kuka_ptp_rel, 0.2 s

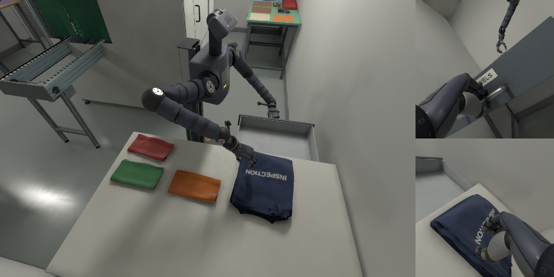R joints 34 119 -57 129 97 -19 2, 377 -420 952, 8 2 -100, 96 26 9, 36, tips 15 22 124, 21 72 125, 4 72 125, -12 72 122, -28 75 109. L joints 18 42 -49 66 -19 67 51, 446 158 718, 20 -80 -56, -13 54 -83, 0, tips 16 -38 124, 21 -50 124, 4 -49 125, -12 -54 121, -28 -54 109. Torso joints 660. Base. Camera 431 -1014 1767, -26 61 -75, 92 38 -1

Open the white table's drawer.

R: PTP_REL {A1 0.06, A2 -0.05, A3 -0.09, A4 -0.10, A5 0.19, A6 -0.01, A7 -0.24}
R: GRIP(35.3)
L: PTP_REL {A1 -0.23, A2 0.70, A3 0.25, A4 -0.47, A5 0.31, A6 1.10, A7 -0.14}
L: GRIP(0.1)
